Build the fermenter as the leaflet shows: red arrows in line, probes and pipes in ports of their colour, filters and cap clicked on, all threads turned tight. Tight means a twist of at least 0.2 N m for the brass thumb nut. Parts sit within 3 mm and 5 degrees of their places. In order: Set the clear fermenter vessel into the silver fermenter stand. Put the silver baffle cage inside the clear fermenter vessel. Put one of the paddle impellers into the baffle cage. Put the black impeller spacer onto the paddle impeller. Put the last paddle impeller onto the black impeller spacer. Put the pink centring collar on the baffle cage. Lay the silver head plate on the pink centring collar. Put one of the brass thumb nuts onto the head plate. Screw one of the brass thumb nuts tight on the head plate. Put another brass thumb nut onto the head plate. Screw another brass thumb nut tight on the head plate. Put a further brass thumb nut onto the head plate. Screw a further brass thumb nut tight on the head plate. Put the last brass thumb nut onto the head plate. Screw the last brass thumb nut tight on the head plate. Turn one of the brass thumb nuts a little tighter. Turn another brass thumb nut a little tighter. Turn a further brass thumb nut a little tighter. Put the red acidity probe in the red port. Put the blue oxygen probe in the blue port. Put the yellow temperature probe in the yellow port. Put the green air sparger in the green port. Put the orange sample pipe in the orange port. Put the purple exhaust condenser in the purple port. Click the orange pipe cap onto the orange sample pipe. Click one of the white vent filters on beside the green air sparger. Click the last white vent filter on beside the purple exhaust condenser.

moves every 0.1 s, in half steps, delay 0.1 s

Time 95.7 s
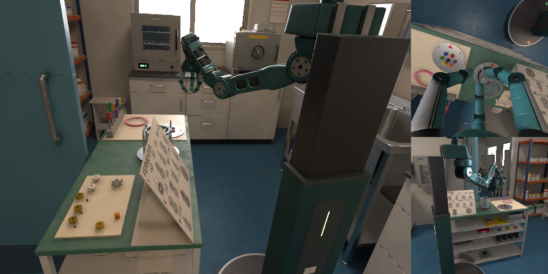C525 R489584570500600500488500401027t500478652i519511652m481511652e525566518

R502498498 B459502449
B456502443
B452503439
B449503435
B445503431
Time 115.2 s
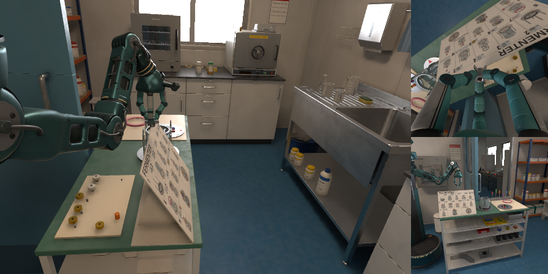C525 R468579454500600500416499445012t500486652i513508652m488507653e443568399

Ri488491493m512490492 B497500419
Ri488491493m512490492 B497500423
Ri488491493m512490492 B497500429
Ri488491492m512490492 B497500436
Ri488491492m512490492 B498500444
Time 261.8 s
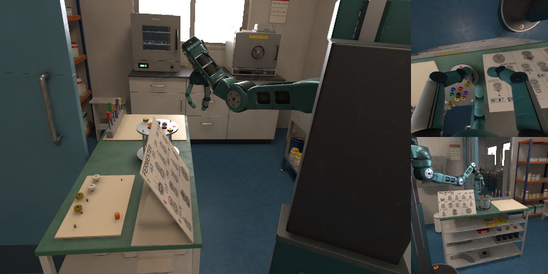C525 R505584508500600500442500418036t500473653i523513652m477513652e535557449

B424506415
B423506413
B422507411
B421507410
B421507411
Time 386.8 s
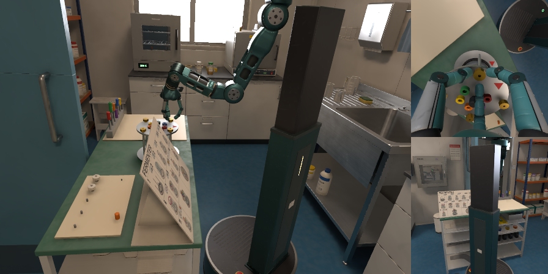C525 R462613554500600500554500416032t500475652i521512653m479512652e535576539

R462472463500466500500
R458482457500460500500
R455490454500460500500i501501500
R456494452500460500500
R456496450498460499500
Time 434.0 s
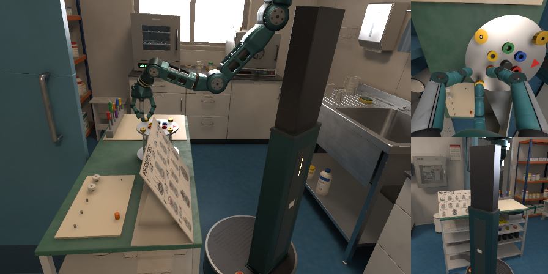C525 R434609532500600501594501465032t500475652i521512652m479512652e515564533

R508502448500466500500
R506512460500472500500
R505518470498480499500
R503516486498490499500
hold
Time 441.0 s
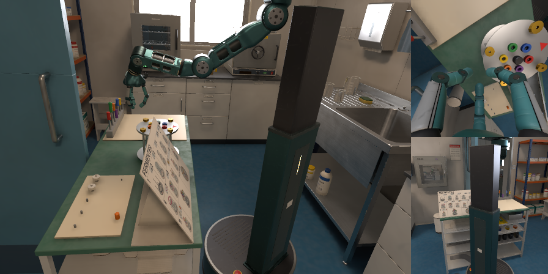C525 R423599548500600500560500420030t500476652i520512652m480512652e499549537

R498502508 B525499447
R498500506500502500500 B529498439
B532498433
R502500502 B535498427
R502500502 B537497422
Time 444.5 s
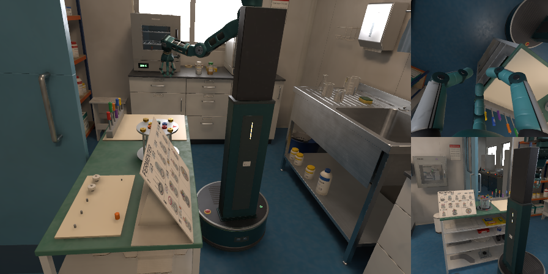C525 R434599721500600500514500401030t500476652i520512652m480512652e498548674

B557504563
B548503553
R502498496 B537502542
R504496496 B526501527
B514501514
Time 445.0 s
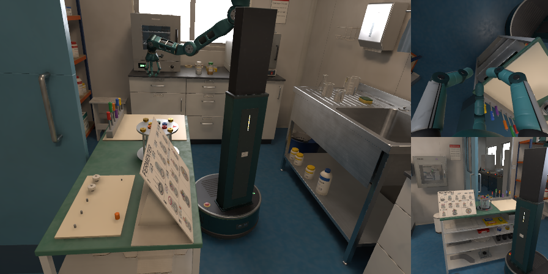C525 R409600719500600500534500406030t500476652i520512652m480512652e480548686

R506496500
hold
hold
R500500498
hold
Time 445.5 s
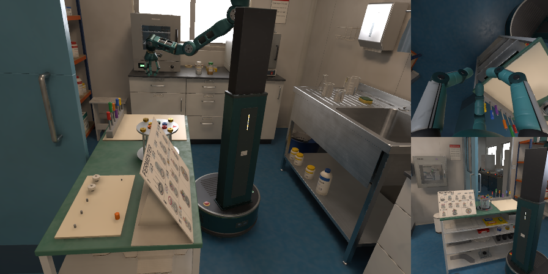C525 R409599719500600500535500406030t500476652i520512652m480512652e479548687

hold
hold
hold
B500500500
B500500503
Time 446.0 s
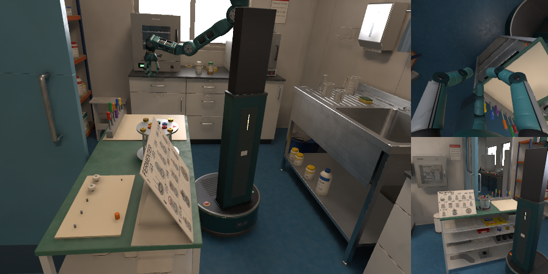C525 R409599719500600500535500406030t500476652i520512652m480512652e479548687

B500500511
B500500521
B500500532
R498500496 B500500542
B500500552
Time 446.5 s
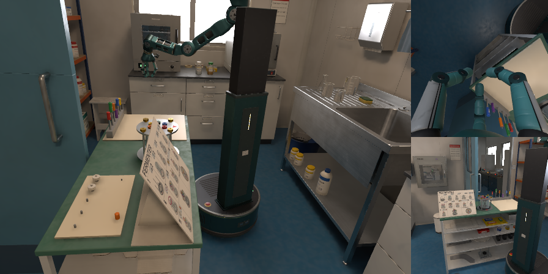C525 R405599709500600500541500409030t500476652i520512652m480512652e477548683

B500500560
B499500567
R500500498 B499500573
B499500579
B500500583
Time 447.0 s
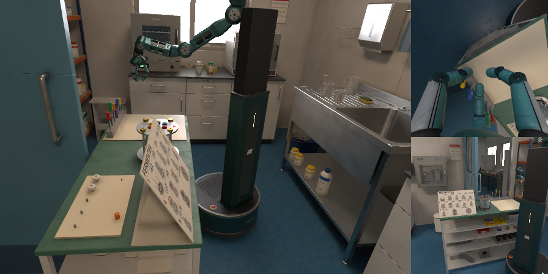C525 R396599673500600500561500420030t500476652i520512652m480512652e473548665

B500500585
B500500586
B499500586
B499500585
B499500583
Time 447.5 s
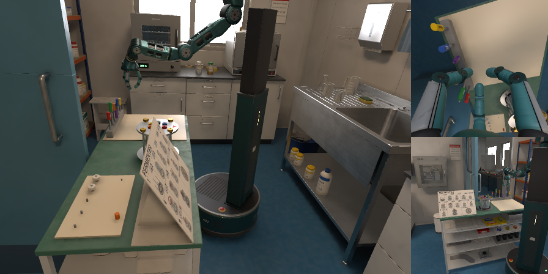C525 R397599625500600500581500442030t500476652i520512652m480512652e473548641

B500500579
B500500573
B500500566
B499500559
R500498503 B499500550
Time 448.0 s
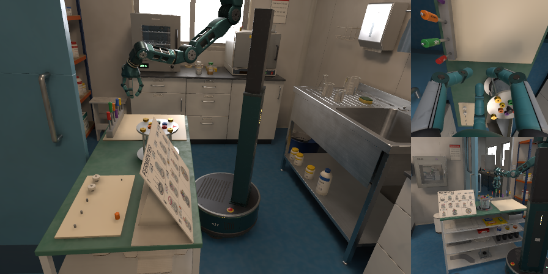C525 R410599585500600500594500465030t500476652i520512652m480512652e479548619

B499500541
B500500532
R499500503 B500500522
B500500510
R496502505
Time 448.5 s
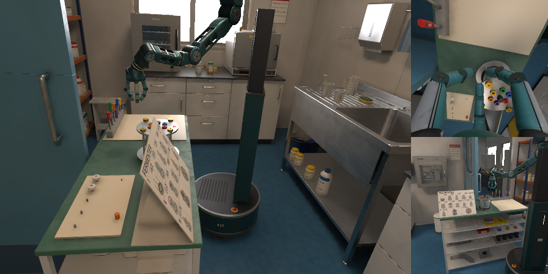C525 R419599568500600500597500477030t500476652i520512652m480512652e484548609

hold
hold
hold
hold
R500502500
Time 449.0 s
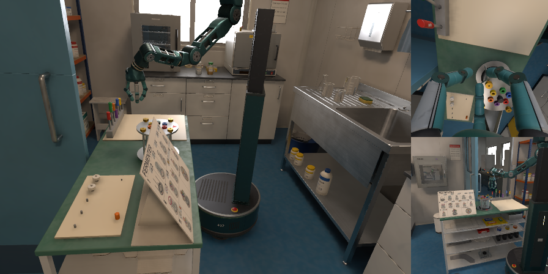C525 R419599569500600500597500477030t500476652i520512652m480512652e484548609

R500508500e500508500
R500518500e500520500
R500532500e500532500
R500542500e500540500
R500552500e500544500
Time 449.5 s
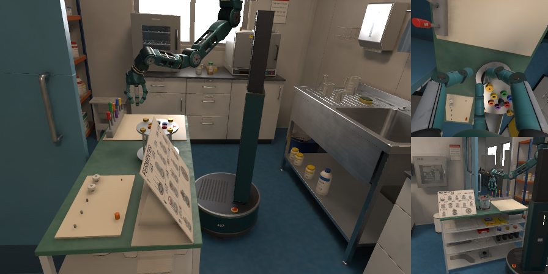C525 R419605569500600500597500477030t500476652i520512652m480512652e484554609

R500552500e500546500
R500550500e500546500
R500546500e500546500
R501544502e500546500
R500544500e500544500
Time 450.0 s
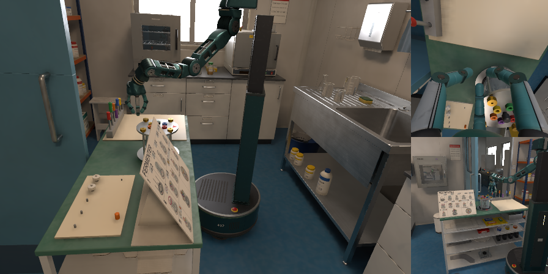C525 R419617569500600500597500477030t500476652i520512652m480512652e484563609

R500546500e500544500
R500542500e500544500
R500540500e500544500
R500542500e500544500
R500546500e500544500
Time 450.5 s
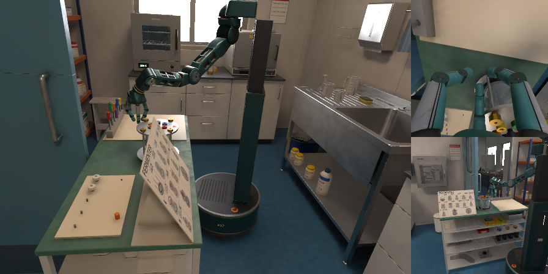C525 R419628569500600500597500477030t500476652i520512652m480512652e484575609

R500544500e500544500
R500544500e500544500
R501542502e500544500
R501540502e500542500
R498536501e500540500
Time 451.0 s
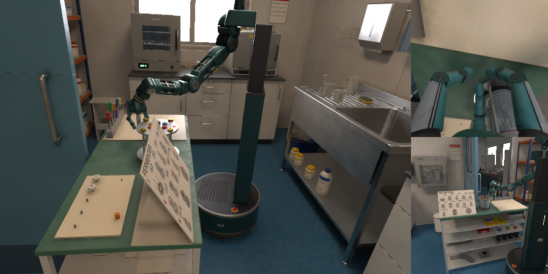C525 R419640569500600500597500477030t500476652i520512652m480512652e484588609

R498528501e499540498
R500516500e499528498
hold
hold
hold
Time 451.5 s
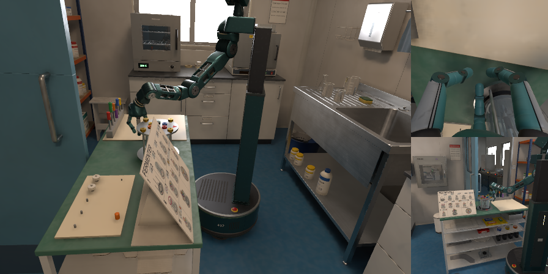C525 R418644569500600500597500477030t500476652i520512652m480512652e484594609

hold
hold
R490480504498500501500t500499500
R477458505498498504500
R451440512495496508500
R427436520493494511500
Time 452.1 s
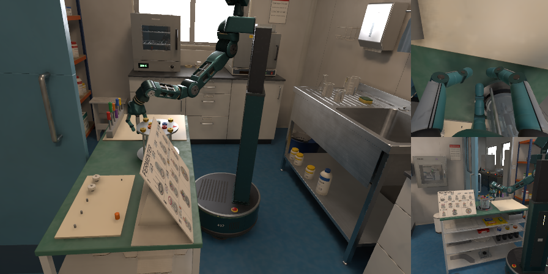C525 R416639569498600499597502478031t500476653i520512652m480512652e482591610

R412432525492494514500
R408430527491494515500
R411430531492494517500
R413432534494494516500
R413436534495494518500
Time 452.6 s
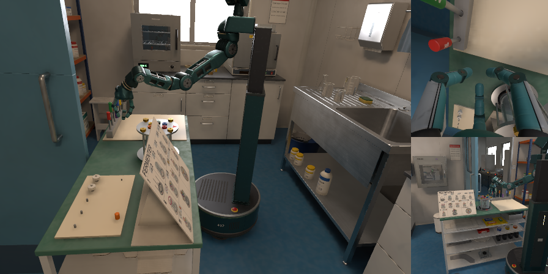C525 R393622576486599492598513482031t500476653i520512652m480512652e471581614

R415446535496494517500
R432478531497496514500
R453506523498498511500
R479516511
hold
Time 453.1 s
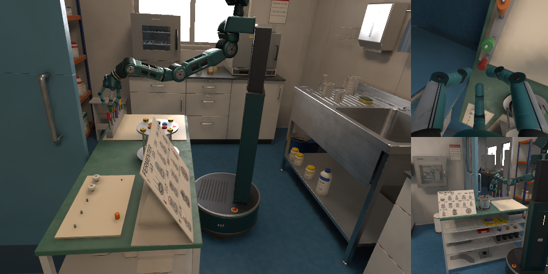C525 R376615583475596489596523486031t500475653i520512652m480512652e464574618

hold
hold
R500502500
R500504500
R502516499
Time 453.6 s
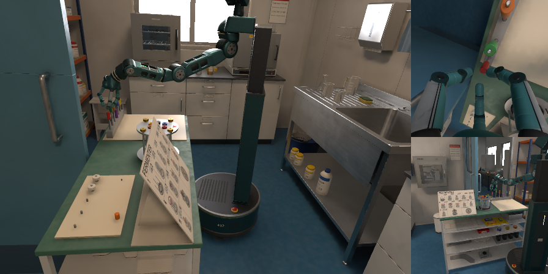C525 R376615583475596489596524485031t500475653i520512652m480512652e465575618

R503528498
R503534498
R502534499
R500532500
R498532501
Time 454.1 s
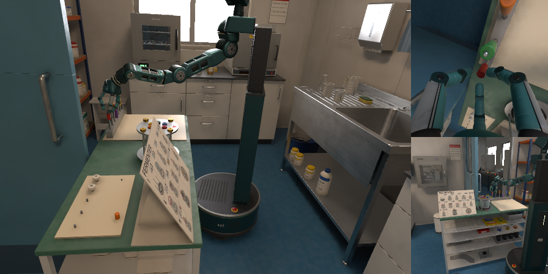C525 R376621583475596489596523485031t500475653i520512652m480512652e465576618

R498520501
R500508500
hold
hold
Rt500505500i497498500m504498500
hold
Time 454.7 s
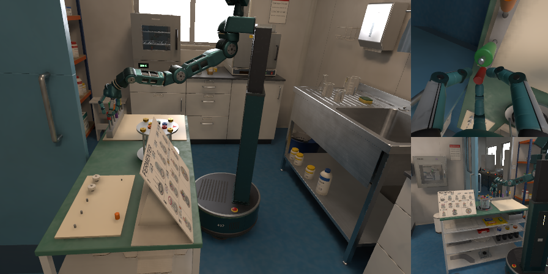C525 R376626583475596488596523485031t500476653i520512652m480512652e465577618

Rt500505500i497498500m504497500
Rt500505500i496498500m504497500
Rt500505500m504497500
Rt500505500i496498500m504497500
Ri496498500m502499500
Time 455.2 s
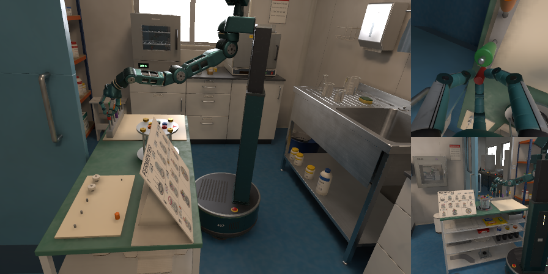C525 R376625583475596489596523485018t500484653i516509652m486508653e465577618

Rt500504498i495497498m505497497
Rt500510495i488493493m513492492
Rt500514492i483490489m518489488
R500488500t500511494i487492492m514492491
R500466500m514492492
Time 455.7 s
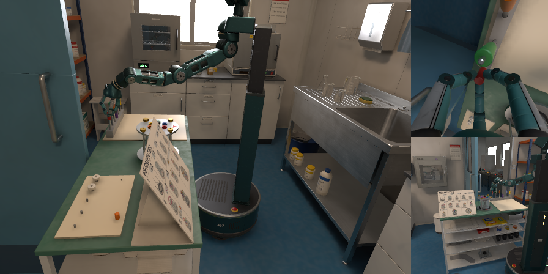C525 R376625583475596489596523486014t500486652i514508652m487507652e465577618

R500444500t500510495
R500432500
R511426491500496500500
R529422475502492499500i486492492m515492492
R551428458501490497500t500512494i484491491m517490490
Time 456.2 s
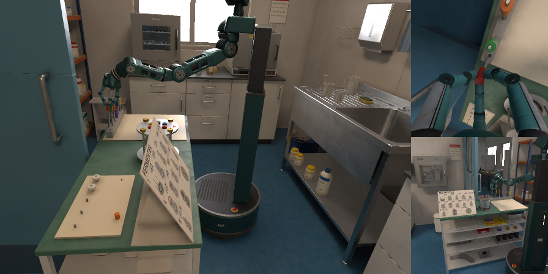C525 R378608581475596488596524488014t500486652i514508652m487508652e465575617

R571442443501486497500t500514493i482490489m519489489
R584454435501484497500t500515492i481490488m520489487
R588454433502482499500m519489488
R587450435502482499500
R589450439501482497500
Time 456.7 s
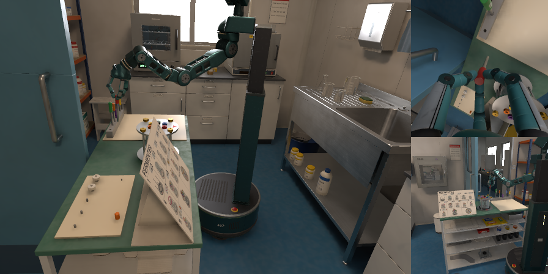C525 R396596567477596486597523500013t500486652i514508652m487507652e471578610

R588448442502482496500
R588446442502480496500
R590446443501480497500
R592446447501480497500
R595452449501480497500
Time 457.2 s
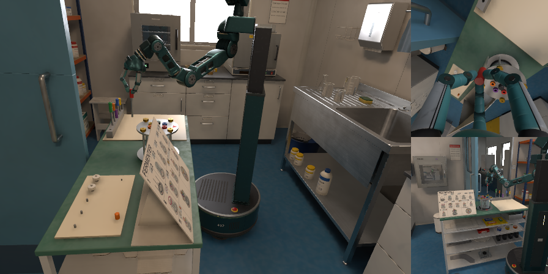C525 R421581551482597483596521518013t500486652i514508652m487507652e481576598

R600464448503480498500
R603476449503478498500
R605480450501478497500
R603490454501478497500
R597506462502480499500
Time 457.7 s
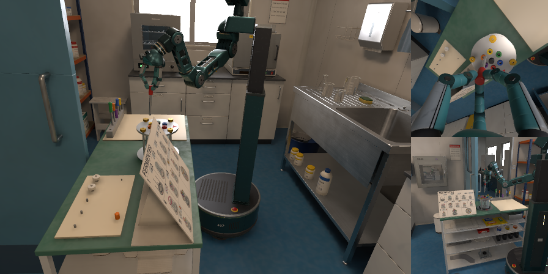C525 R445575539486597481592520534013t500487651i514508651m487507652e490575590

R573526473502484499500
R538540485
R511538495501496497500
R500522500
hold
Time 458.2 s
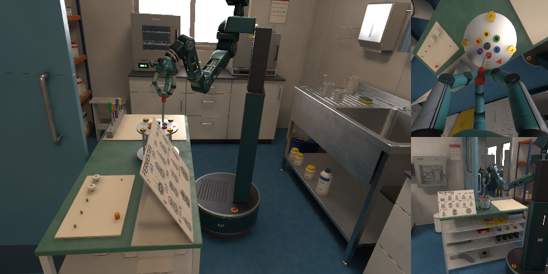C525 R458582534488598481588519543013t500487651i514508651m487507652e499581588

hold
Rt500513493i481491489m520489488
Ri481491489m520489487
Ri481491489m520489487
R498506501504500495500i481491489m520489487
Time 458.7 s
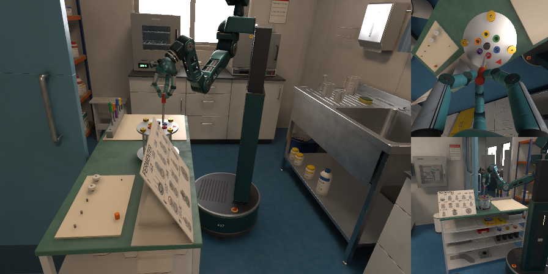C525 R458582534489598481588518543013t500487651i514508651m487507652e499581588

R500514500507500493500i481491489m520489487
R499518498507500493500i481491489m520489487
R499518498505500497500i481491489m520489487
R500518500i481491489m520489487
R501518502502500499500i481491489m520489487
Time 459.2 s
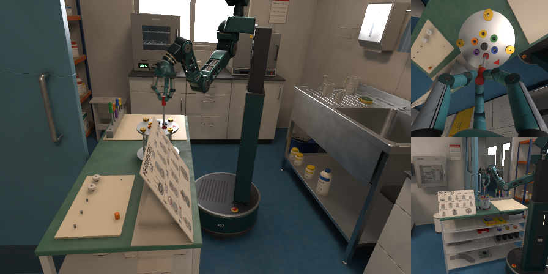C525 R458586534493599486589513544013t500487651i514508651m487507652e498581588

Ri481491489m520489487
Ri481491489m520489487
R500500500i481491489m520489487
Ri481491489m520490487
R500502500i481491489m520490487
R500518500i481491489m521490487
R500540500i481491488m520490487
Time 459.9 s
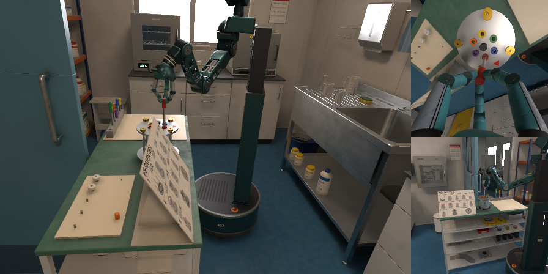C525 R458589534493599486589512544013t500487651i514508651m487507652e499582589

R500558500i481491488m521490487
R500566500i481492488m521490487
R501570502i481492489m521490487
R501568502i481492489m521490487
R500556500i480492489m521490487
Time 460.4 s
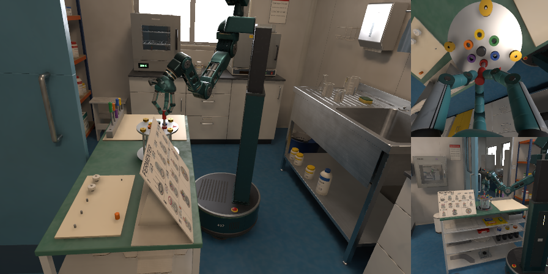C525 R458605534493599486589512544013t500487651i514508651m487507652e502592595

R500542500i480492489m521490487
R500524500i480492489m521490487
Ri480492489m521490487
Ri480492489m521490487
Ri480492489m521490487
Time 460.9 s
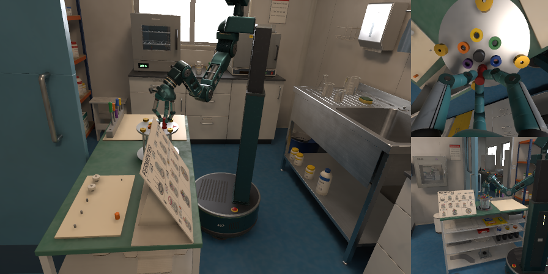C525 R458611534493599486589512544013t500487651i514508651m487507652e503595597

Rt500510495i485494492m516492491
Rt500503499i495498498m506497498
Rt500499500i501500500m499500500
Rt500499500
Rt500498500i501501500m499501500
Rt500498500i502501500m498501500
Rt500497499i502501499m498501499
Rm498501499
Rt500497500i501501500m498501500
Ri501500501
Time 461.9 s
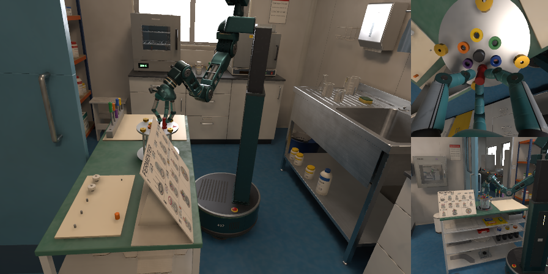C525 R458611534493599486589512544023t500481651i518510651m483510652e503595597

Rt500498501
Rm499501500
Ri500500501
hold
Rt500499500
R499496503t500496500i503502500m497502500
R499476503
R497454502
R478438514500504500500
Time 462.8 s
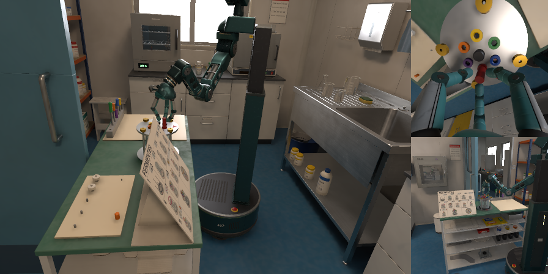C525 R458606534493599486589512544031t500476652i521512653m479512652e502593595

R457440532502510499500
R432466553502516499500
R417496567502518499500
R411514576503518501500
R412512577503518501500
